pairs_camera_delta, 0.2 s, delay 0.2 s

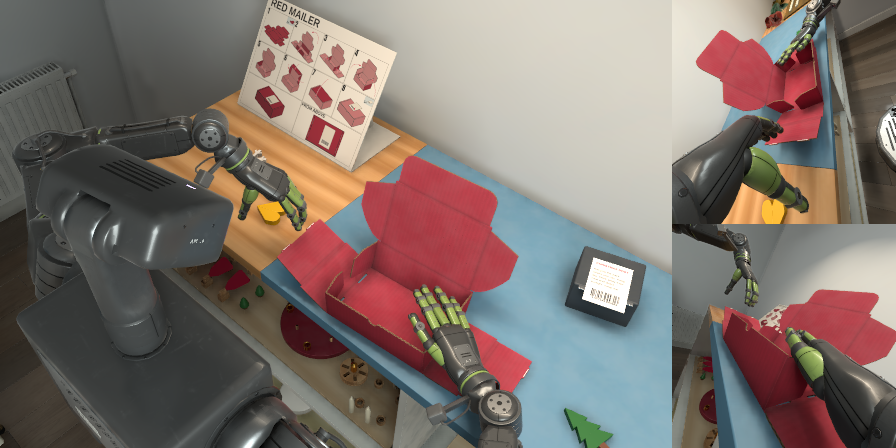R 163 225 1201, -37 11 92, -12 -99 7, 27, tips 52 105 74, 27 144 97, 5 150 107, -17 145 98, -39 123 85. L -132 -9 1285, -1 69 72, -98 -15 13, 96, tips 15 12 123, 21 -106 124, 4 -106 125, -12 -107 122, -28 -103 103. Base. Camera 1893, 0 -70 -72

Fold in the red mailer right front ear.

R: position x=-1 y=+5 z=+6 rotation rx=-0.1 ry=-0.5 rz=+0.3 grip=+1 thumb thumb_x=+1 thumb_y=+0 thumb_z=+0 index index_x=+0 index_y=+0 index_z=+0 middle middle_x=+0 middle_y=+4 middle_z=-5 ring ring_x=+0 ring_y=+0 ring_z=+0 little little_x=-2 little_y=-2 little_z=+2 | L: position x=+83 y=+20 z=-25 rotation rx=-0.5 ry=-13.8 rz=-10.0 thumb thumb_x=+0 thumb_y=+0 thumb_z=+0 middle middle_x=+0 middle_y=+0 middle_z=+0 ring ring_x=-1 ring_y=+1 ring_z=+0 little little_x=+0 little_y=-1 little_z=-1 | base forward=+0 left=+0 turn_left=+0.0
